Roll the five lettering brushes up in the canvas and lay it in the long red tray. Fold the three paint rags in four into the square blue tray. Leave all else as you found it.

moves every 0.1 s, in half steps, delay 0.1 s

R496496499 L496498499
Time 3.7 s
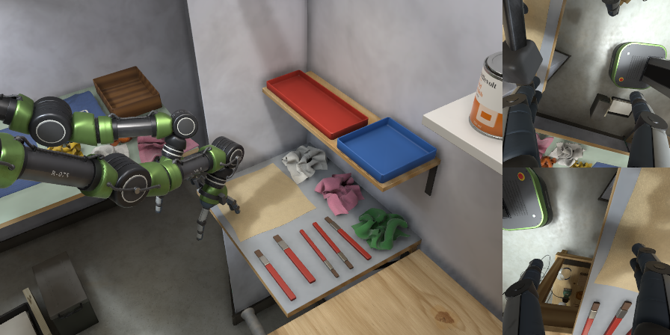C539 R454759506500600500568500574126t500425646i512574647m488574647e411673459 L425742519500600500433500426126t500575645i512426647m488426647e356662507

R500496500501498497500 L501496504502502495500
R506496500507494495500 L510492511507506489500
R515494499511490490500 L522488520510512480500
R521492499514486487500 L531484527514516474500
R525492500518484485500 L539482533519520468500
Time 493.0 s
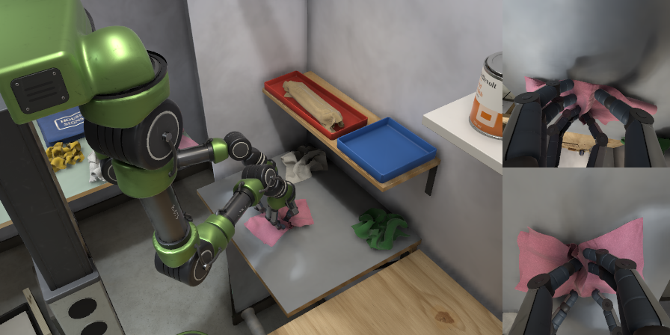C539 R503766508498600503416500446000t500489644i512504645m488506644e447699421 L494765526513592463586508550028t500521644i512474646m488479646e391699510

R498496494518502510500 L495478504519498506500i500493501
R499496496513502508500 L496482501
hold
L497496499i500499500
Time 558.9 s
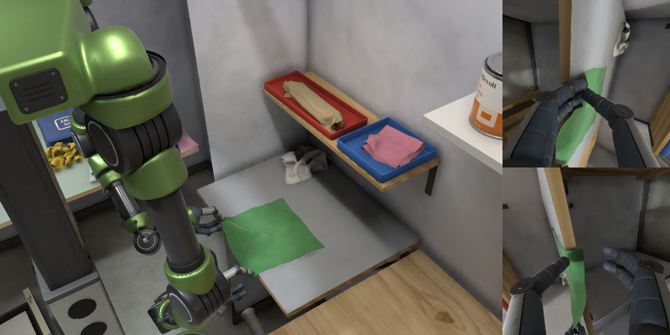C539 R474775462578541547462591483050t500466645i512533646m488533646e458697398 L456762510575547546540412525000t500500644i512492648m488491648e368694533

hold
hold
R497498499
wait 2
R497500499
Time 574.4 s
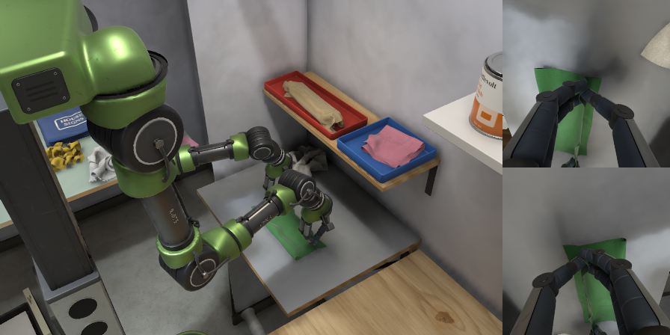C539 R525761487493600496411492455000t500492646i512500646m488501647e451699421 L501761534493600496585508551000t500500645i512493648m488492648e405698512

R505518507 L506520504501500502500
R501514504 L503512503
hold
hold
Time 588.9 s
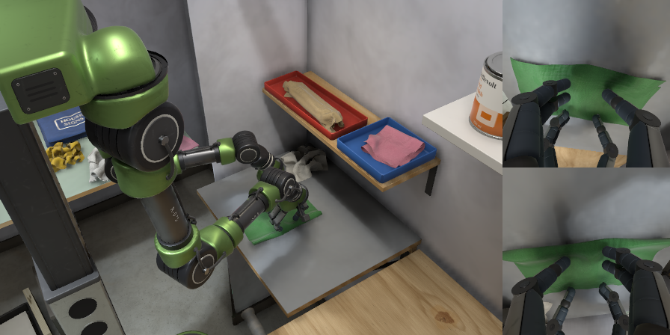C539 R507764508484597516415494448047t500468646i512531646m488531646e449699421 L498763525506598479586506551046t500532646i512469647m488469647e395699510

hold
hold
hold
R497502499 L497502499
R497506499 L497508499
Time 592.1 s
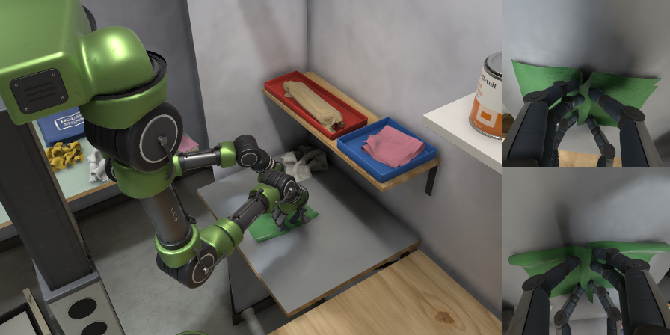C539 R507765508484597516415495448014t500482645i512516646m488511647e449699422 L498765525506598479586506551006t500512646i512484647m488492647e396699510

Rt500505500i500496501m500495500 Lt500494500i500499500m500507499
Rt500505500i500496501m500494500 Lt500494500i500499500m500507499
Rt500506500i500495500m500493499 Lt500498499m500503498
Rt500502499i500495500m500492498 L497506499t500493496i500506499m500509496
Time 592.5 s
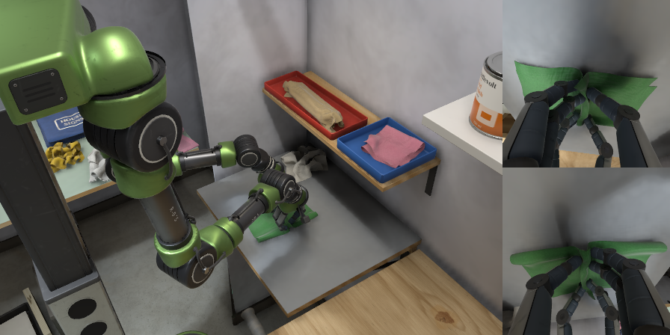C539 R507765508484597516415495448010t500485646i512513647m488510649e449699422 L498765525507598479586505551003t500509646i512484646m488493649e396699510

Ri500495500m500496498 Lt500487493i500511497m500514494
R497506497i500495500 Lt500483491i500514495m500517492
Rt500507498i500498499m500492497 Li500512496
R499504498t500513495i500494497m500488495
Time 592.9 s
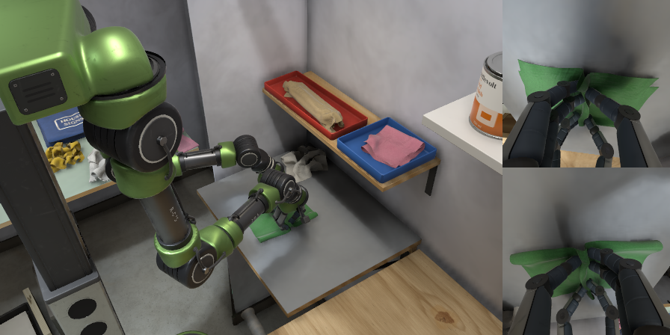C539 R507765508484597516415495448008t500485646i512509646m488510648e449699422 L498765525506597479586506551000t500507645i512489645m488493648e396699510

Rt500518493i500491496m500483493
R499504498t500518492i500490496m500482492
R497504499
L496506501
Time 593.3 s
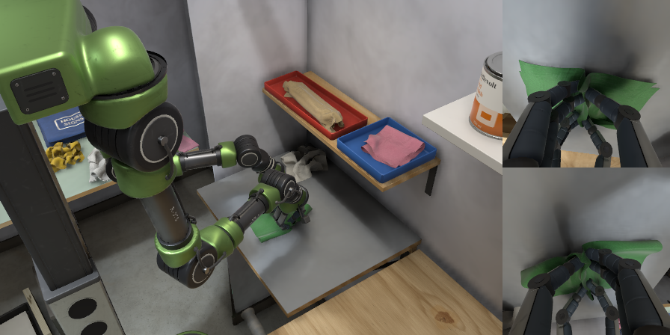C539 R507766508484597516415495448000t500491643i512507645m488508648e449699422 L498765525506597478586506551000t500507645i512489645m488493648e396699510

R497506497t500512495
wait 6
L496504501
hold
hold
R497494497500500500500 L496494499
R497482497 L496480499501500497500
R499464496501500497500 L497464499
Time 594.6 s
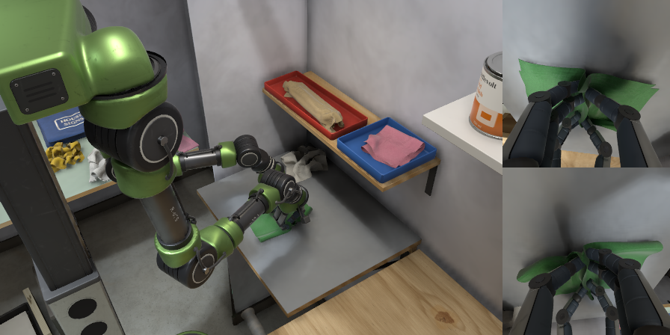C539 R507765508484597516415495448000t500491643i512508646m488507648e449699421 L498765525506597478586506551000t500507644i512490645m488493648e395699510

R499448498 L497448499502500495500
R499440496503500497500 L497440499t500485493
R499438496 L497438499502500495500
R500438494503502497500 L497438497
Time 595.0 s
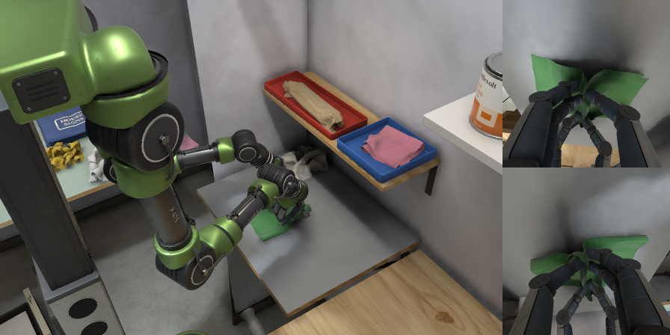C539 R507758508486597517415496448000t500491644i512508646m488507647e448699420 L498757525509597479586503551000t500506644i512490645m488493648e393699510

R502438495 L499438496501500496500
R504438492501502497500 L500438494
R504438492501502497500 L502438493503500497500
R503438490501502496500 L501438491503500497500
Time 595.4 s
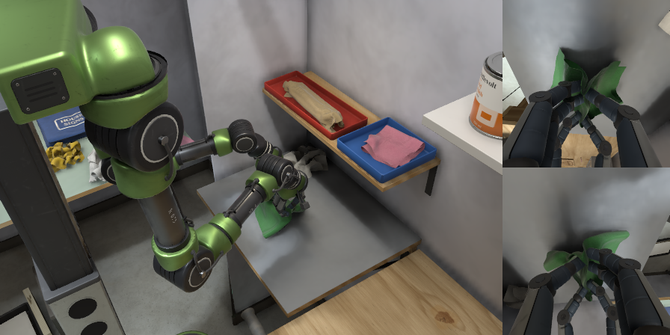C539 R507748508487597518414498449000t500491644i512508646m488507647e447699419 L498748524511597480586501551000t500506645i512490645m488493648e392699510

R504438488501502496500 L503438490502502495500
R504438488501502496500 L502438489
R506438487501504497500t500510496i500493497m500487494 L502440489501502496500
R504442488501504497500t500511495i500491496m500486493 L503442490
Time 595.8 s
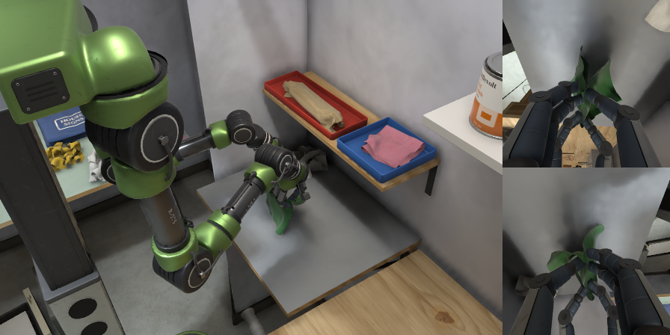C539 R508738506489598519413500450000t500491644i512508646m488507647e447699419 L499738523513597481586498551000t500506645i512489646m488493648e393699509

R505446490t500512495m500485493 L503446490503502497500
R503454490501502497500 L502454493
R504462492 L500464494
L499476496
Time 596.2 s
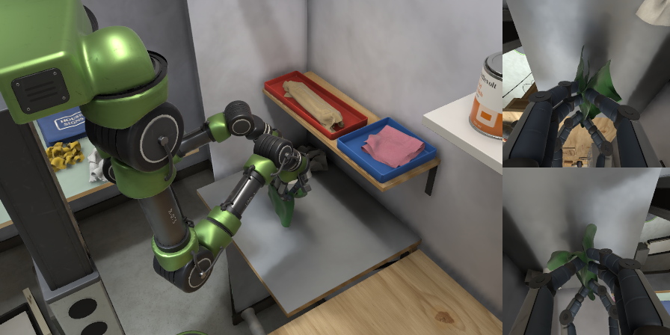C539 R509730505491598520413502452000t500491644i512508646m488507648e447699419 L500730521515597482587496550000t500506645i512489646m488493648e394699510

hold
R499496498
hold
hold
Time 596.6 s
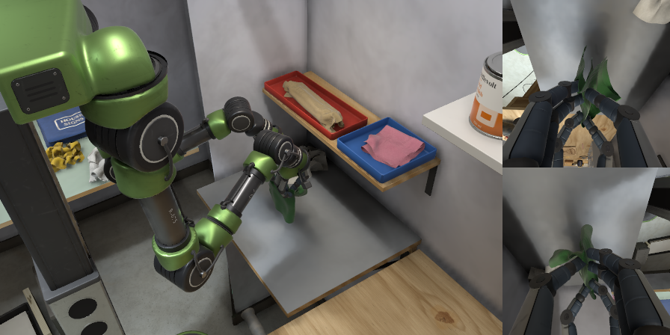C539 R509728504491598520412502452000t500491644i512508646m488507648e448699420 L500728521515597482587496550000t500506645i512489646m488493648e395699510

hold
hold
hold
hold
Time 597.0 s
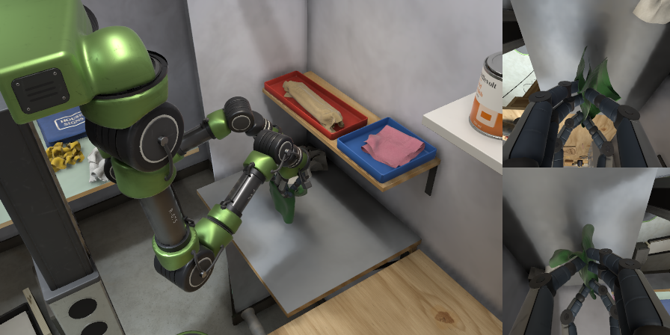C539 R509728504491598520412502452000t500491644i512508646m488507648e448699420 L500728521515597482587496550000t500506645i512489646m488493648e395699510

hold
hold
hold
hold
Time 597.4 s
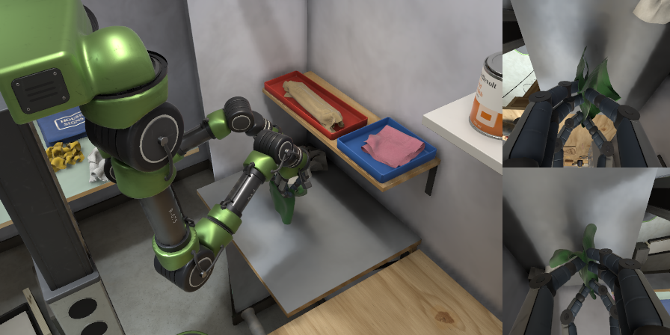C539 R509728504491598520412502452000t500491644i512508646m488507648e448699420 L500728521515597482587496550000t500506645i512489646m488493648e395699510

hold
hold
hold
hold
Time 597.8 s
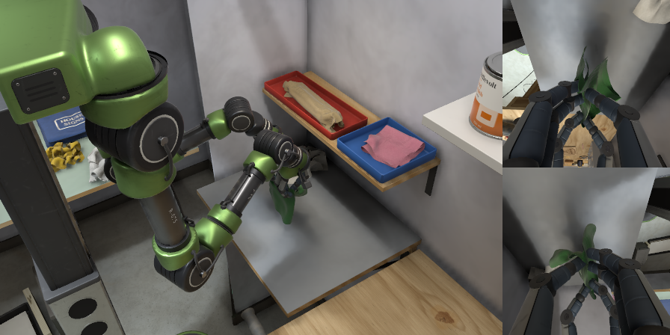C539 R509728504491598520412502452000t500491644i512508646m488507648e448699420 L500728521515597482587496550000t500506645i512489646m488493648e395699510

hold
hold
R505494490499500498500 L506494492501500497500
R514490480501502496500 L512490481501500496500
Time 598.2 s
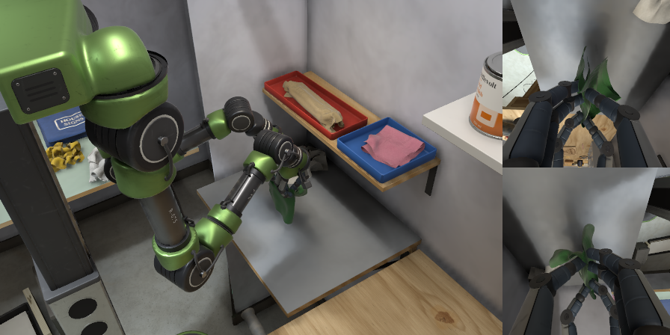C539 R509728504491598520412502452000t500491644i512508646m488507648e448699420 L500728521515597482587496550000t500506645i512489646m488493648e395699510

R524482466502504493500 L523484469501500491500
R532478457502506493500 L530480458501502491500
R536476451502506493500 L534476452503502490500
R537476449502506493500 L535474450503502490500
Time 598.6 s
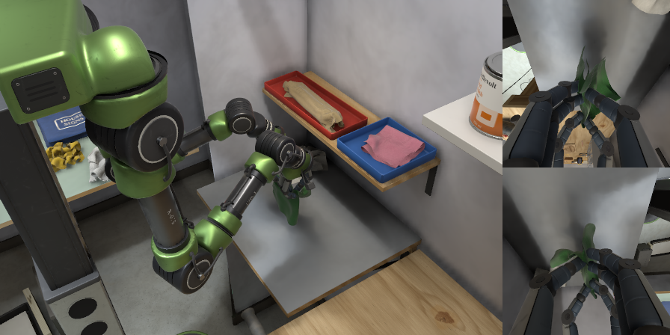C539 R513725500495598521412505453000t500491644i512508646m488507648e447699418 L504725516518597482587493549000t500506645i512489646m488493648e397699509

R538476451504506492500 L536474451502502489500
R538474451503506490500 L536474451500502489500
R539472453503506490500 L537474453500502489500
R539470455501506491500 L537472455501502491500
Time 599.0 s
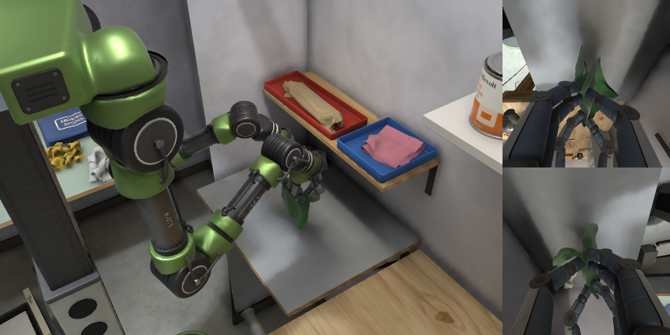C539 R520721492499597523411510456000t500491644i512508646m488507648e445699416 L510721508524596483587487548000t500506645i512489646m488493648e401698508

R540468458502506493500 L540470458503502490500
R544468461502506493500 L541468460503502490500
R544466463502506493500 L544466463503502490500
R545464465502506493500 L543464466503502490500
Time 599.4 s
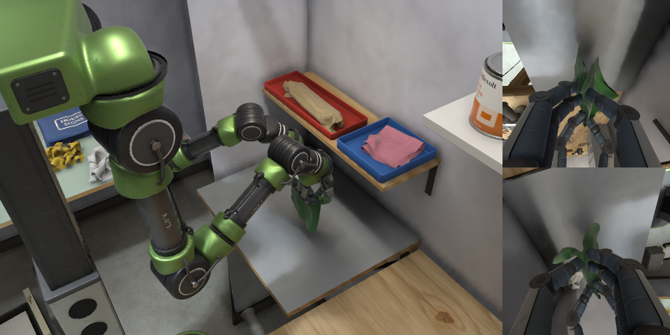C539 R528716485504597524410514460000t500491644i512508646m488507648e446699416 L518716501529594484586482547000t500506645i512489646m488493648e406697507

R543462466502506493500 L544464468503502490500
R543462466504508492500t500508497i500494497m500489495 L543464466503502490500
R543464466504508492500t500509496i500493497m500487494 L543464466503504490500
R543464466503506490500t500511495i500492496m500486493 L543464466503504490500
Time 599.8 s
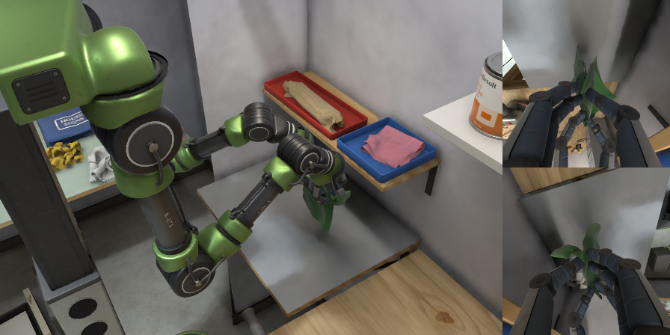C539 R534711480508596525409518463000t500491644i512508646m488507648e449699417 L525711496533593485586477546000t500506645i512489646m488493648e413696505

R541460466502506493500t500507498i500495498m500490496 L542460468
R538456470502506493500t500504499i500497499m500492497 L539456472502502493500
R532448476t500505498i500496498m500491496 L531448479502502495500
R524442483501504496500 L524442483502500495500
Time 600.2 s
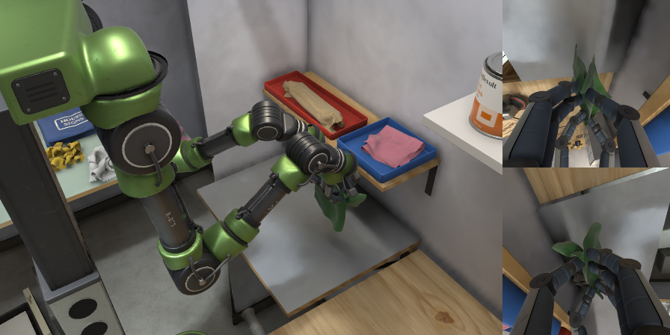C539 R542704474513596527408522467000t500491644i512508646m488507648e453699419 L533704491536592486586473544000t500506645i512489646m488493648e419693503

R518436490t500505498i500496498 L515436488502500495500
R512434492501500497500t500506497i500495498m500489495 L513434493
R509434495501500497500t500508497i500494498m500488495 L509432495
R509432497t500509496i500493497m500487494 L509432497
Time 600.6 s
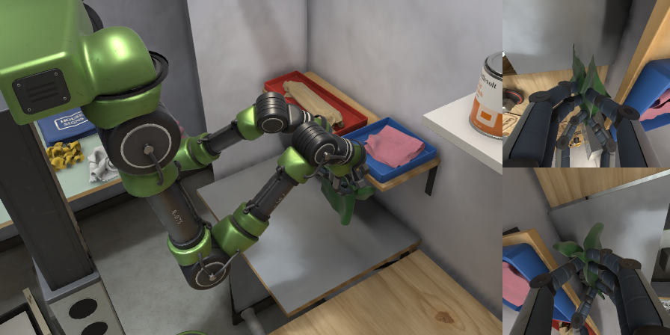C539 R545695473515595527408523467000t500491644i512508646m488507648e459698422 L535695489538591487585471544000t500506645i512489646m488493648e425691501

R511434500t500511495i500491496m500486493 L511432500
R514434504t500512494i500490496m500485493 L515434505
R518436509t500513494m500484493 L518436510
R524438513 L522440515
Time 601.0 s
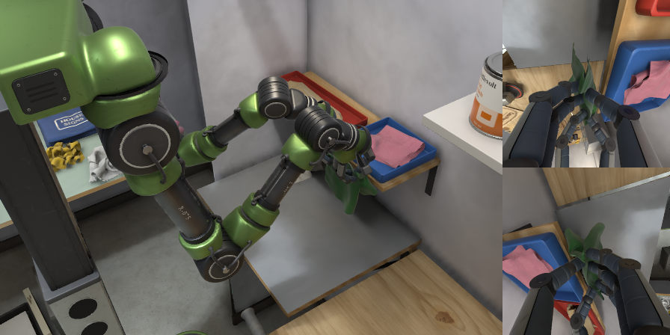C539 R547685473515595527409524467000t500491644i512508646m488507648e468695426 L538685489538591487585471544000t500506645i512489646m488493648e432687501

R530444519498500501500 L528444520
R536450524499500503500i500490495 L536450525499500503500t500487494i500508497m500516493
R543460527498500505500 L542460530498500505500t500485493i500509496m500517492
R549470532496500506500 L547468532496500506500
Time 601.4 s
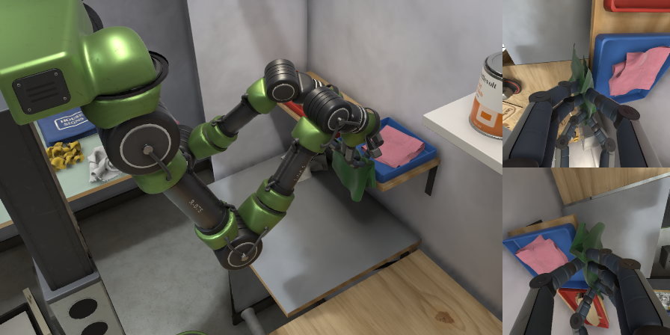C539 R554675476514595527408523467000t500491644i512508646m488507648e478691431 L544675492537592486585472544000t500506645i512489646m488493648e440682501

R552478533496500506500 L550478535496500506500
R552482535496500506500m500484492 L552484535496500506500
R552486535496500506500 L553488537496500506500
R552492535496500506500 L552492535498500505500
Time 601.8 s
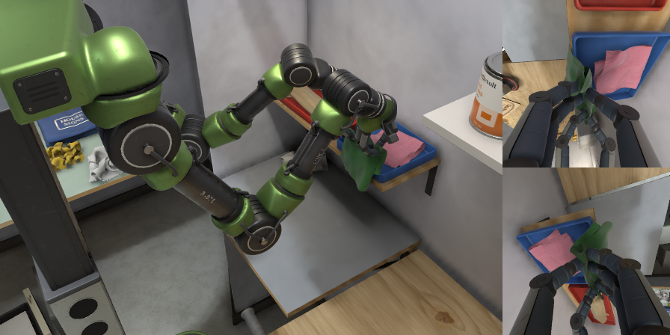C539 R562672482510597524408518466000t500491644i512508646m488507648e488685436 L553673498534593484586476544000t500506645i512489646m488493648e449676504

R552498533 L550498535498500505500
R549504530497500503500 L547504532497500503500
R538508525 L537508527497500503500
R528510520499500503500 L528510520
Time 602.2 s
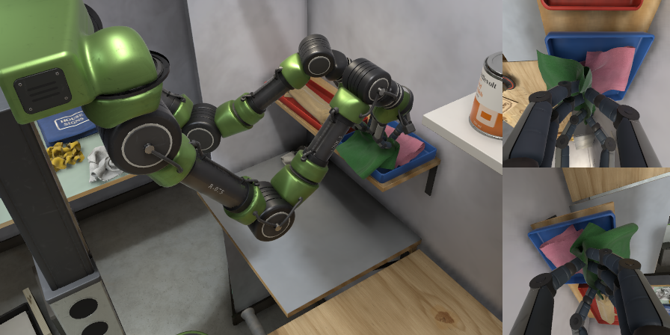C539 R570673486508597522407515466000t500491644i512508646m488507648e494680440 L560673502531593483587479544000t500506645i512489646m488493648e455670506

R515506512 L515506514
L505504507
Rt500511495i500492496m500486493 L499502503500500500500
Rt500506497i500495498m500490495
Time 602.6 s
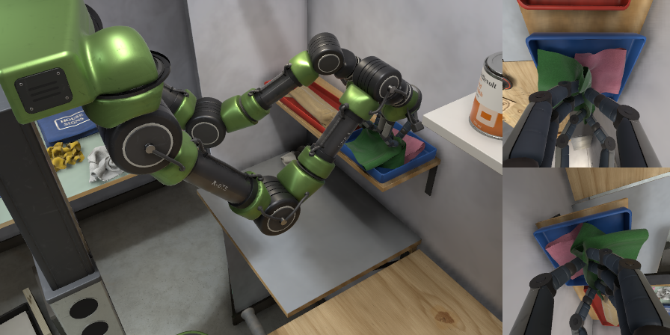C539 R573674488507597522407514466000t500491644i512508646m488507648e495679440 L564674504531593482587480545000t500506645i512489646m488493648e456669507

Rt500505498i500496498m500491496 L496498501t500488494i500507497m500515493
R498498501 Lt500492496i500504498m500512495
Ri500496499 Lt500494498i500503499m500510496
R501498504 L499500504i500503499
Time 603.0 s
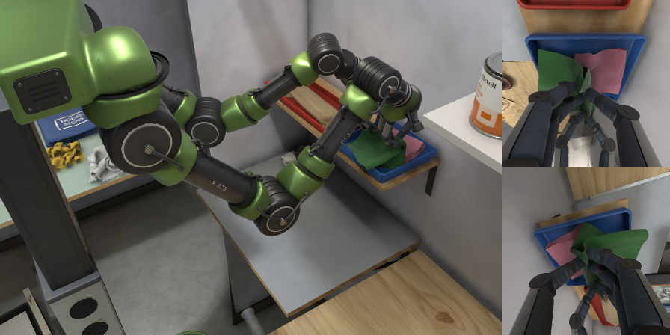C539 R573674488507597522407514466000t500491644i512508646m488507648e495679440 L564674504530593482587480545000t500506645i512488646m488493648e456669507

R505500507 L503500508
R510502511500502500500 L508502512t500493497
R516506516 L514504516
R520506521 L520508521
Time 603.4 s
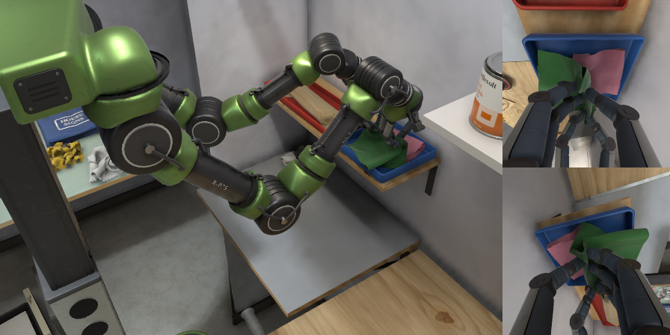C539 R574674489507597522407514466000t500491644i512508646m488507648e495678441 L565674505530594482587480545000t500506645i512488646m488493648e457668508

R522508522 L521508522t500492496i500505498m500512495
R522508522 L522510522t500490495i500506497m500513494
R522510522 L520510521500500500500t500489495i500507497m500514494
R522510520i500496498 L522510520t500487494i500508497m500515493
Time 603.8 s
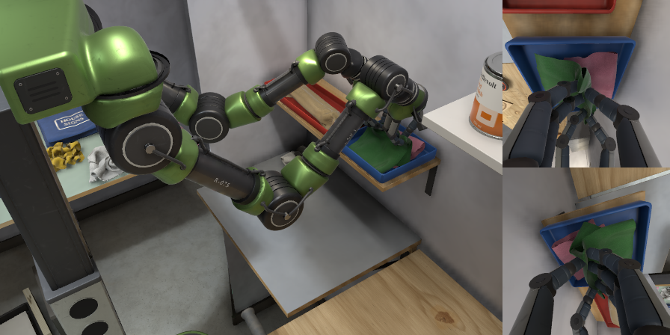C539 R578676493507597522407514466000t500491644i512508646m488507648e497676442 L569676509530594482587480545000t500506645i512488646m488493648e459666510

R522512520498500501500 L520512521499500503500t500486493i500510496m500517492
R521514518 L520514521t500485492
R519514519 L517514519
R518512515 L517512517
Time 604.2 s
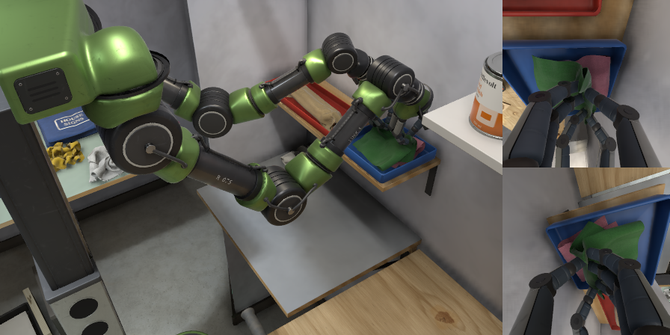C539 R583679496506598521407513466000t500491644i512508646m488507648e499674444 L573678512529594481588482545000t500506645i512489646m488493648e461663511

R513508512500500500500t500507498i500495498m500490496 L513508512500500500500
R507506508t500508497i500494497m500489495 L507506508
R502502506t500510496i500493497m500487494
Rt500508497m500488495
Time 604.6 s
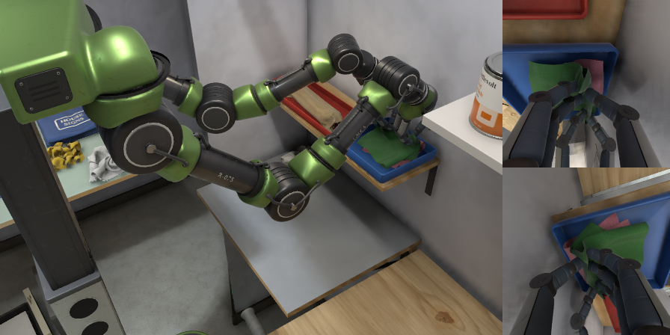C539 R585680498506598521407513466000t500491644i512508646m488507648e500673445 L576680514529594481588482545000t500506645i512489646m488493648e462661512

Rt500505498i500496498m500491496 Lt500490495i500506498m500514494
Lt500494498i500503499m500510496
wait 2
L496498501
L495496504t500493497
R496496501
hold
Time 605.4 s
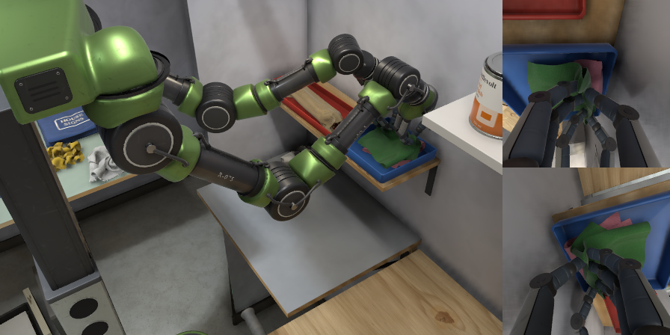C539 R585680498506598521407513466000t500491644i512509646m488507648e500673445 L576680514529594481588482545000t500506645i512488646m488493648e462661512

hold
hold
R490490497 L489490498
R485480493 L483480493
R476468487 L475468488
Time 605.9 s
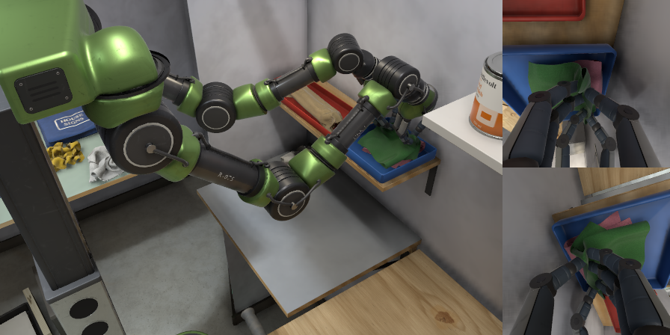C539 R585680498506598521407513466000t500491644i512509646m488507648e500673445 L575680514529594481588482545000t500506645i512488646m488493648e462661512

R471460483t500506498i500495498m500490496 L469460485
R466454480502500499500t500508497i500493498m500488495 L466456482
R466454480t500510496i500492497m500487494 L464454483501500497500
R466454480t500511495i500491496m500486493 L464454483
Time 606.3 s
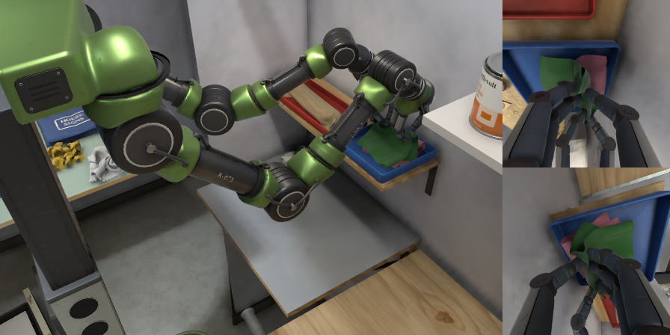C539 R581674495506597522407513466000t500491644i512509646m488507648e500674444 L571674511529594481588482545000t500506645i512488646m488493648e461663511

R466454480501500497500t500513494i500490495m500484493 L464454483
R464454481i500489495m500484492 L464454483501500497500
R464454481 L462454483
R462454482501500497500 L462454482501500497500
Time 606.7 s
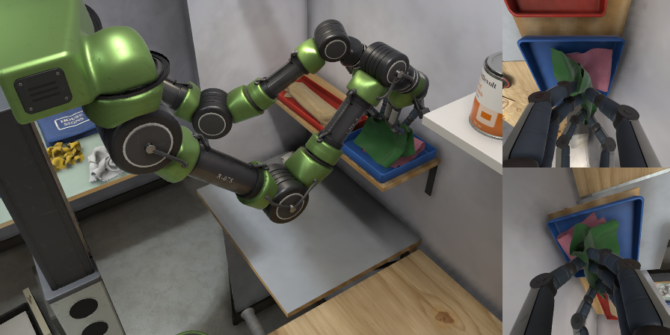C539 R576667492507597523407515466000t500491644i512508646m488507648e499674444 L566667508531593482587480545000t500506645i512488646m488493648e460664509

R462454482 L462456482
R464456481501500497500 L462458483501500497500m500511495
R467460484501500497500 L465460485
R472466486 L471466489502500499500
